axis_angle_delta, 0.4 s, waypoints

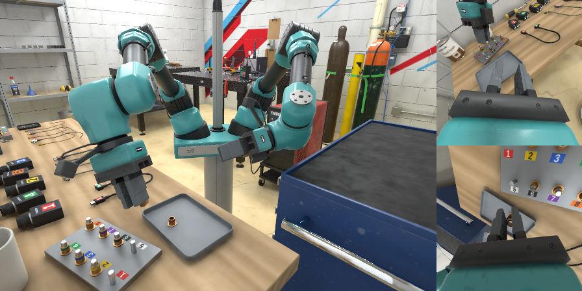R 832 -309 978, 32 28 -91, -37 -85 -39, 13. L 712 -109 1008, 9 -97 -23, -87 3 -49, 25. Camera 1264 -222 1250, -92 16 -37, 17 99 0

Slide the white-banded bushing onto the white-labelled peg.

right position: 4.5 -0.6 -1.1; rotation: -0.88 -0.23 0.41 25.6; gripper: 0.0
left position: 0.0 0.0 0.0; rotation: -0.57 -0.12 0.82 0.1
